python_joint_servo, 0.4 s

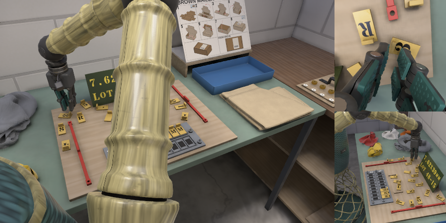R joints 127 -4 54 90 -47 -59 59, 674 230 62, 1 0 -100, -18 98 0, 16. Torso joints 498. Base. Camera -9 -295 632, 78 15 -61, 20 -98 2
arm.servo_j([2.212, -0.067, 0.938, 1.578, -0.819, -1.036, 1.033])
arm.gripper.move(0.016)
torso.move(0.498)
base.move(0.000, 0.000, 0.000)

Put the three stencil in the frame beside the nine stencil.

arm.servo_j([2.198, -0.079, 0.914, 1.586, -0.824, -1.002, 1.050])
